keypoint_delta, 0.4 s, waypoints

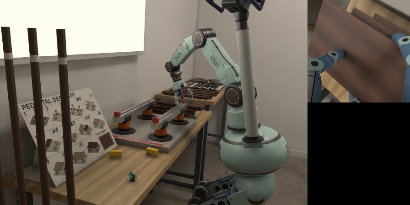R 225 399 1828, 37 92 -15, -85 40 34, 115, tips 0 -41 151, 74 27 145, -73 25 146. Base. Camera 499, 1 22 98, 100 -5 0

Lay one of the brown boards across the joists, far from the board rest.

R488419479487508505512495496t500500500i450487503m551487502 B500500500
